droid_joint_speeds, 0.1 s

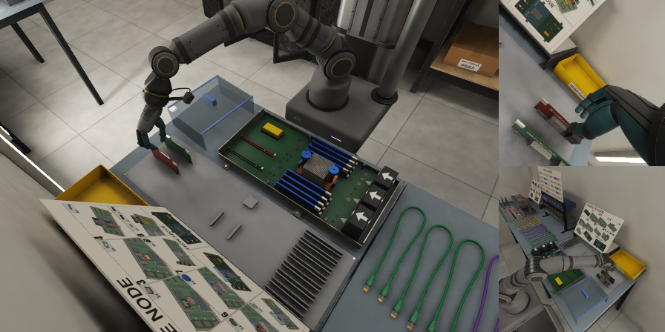R joints 41 42 21 63 4 44 -30, 610 -229 98, 0 0 -100, 100 -1 0, 19, tips 13 23 105, 18 55 105, 3 55 105. Torso joints 427. Base. Camera 822 309 684, -42 -40 -81, -63 77 -5

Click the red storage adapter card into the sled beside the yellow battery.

[0.02, 0.03, 0.01, 0.11, 0.01, -0.13, -0.04, 0.77, 0.000, 0.000, 0.000, 0.000, 0.000, 0.000, 0.000, 0.000, 0.000, 0.000, 0.000, 0.000, 0.00]
